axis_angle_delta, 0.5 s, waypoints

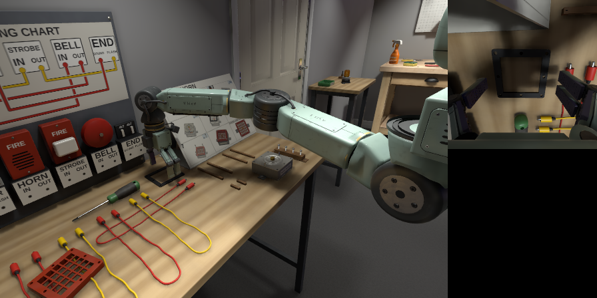R 858 227 29, 0 0 -100, -99 -16 0, 116. Base. Camera 131 483 449, 73 -52 -44, -60 -80 -6

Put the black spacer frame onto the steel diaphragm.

position: 0.3 0.0 -2.0
